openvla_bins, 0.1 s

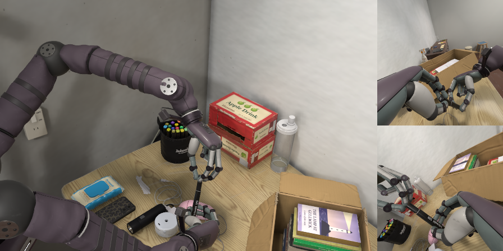R 18 241 1089, -23 -24 94, 96 10 26, 8, tips 17 30 140, 24 54 141, 6 53 140, -9 37 58, -23 36 52. L 31 141 1072, -11 97 21, -85 -20 49, 4, tips 14 -31 139, 23 -48 140, 6 -54 140, -9 -36 57, -23 -35 52. Camera 1016, 1 -81 -58

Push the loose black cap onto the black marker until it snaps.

128 128 128 128 128 128 0 128 128 128 128 128 128 128 128 128 128 128 128 128 128 128 128 128 128 128 128 128 0 128 128 128 128 128 128 128 128 128 128 128 128 128 128 128
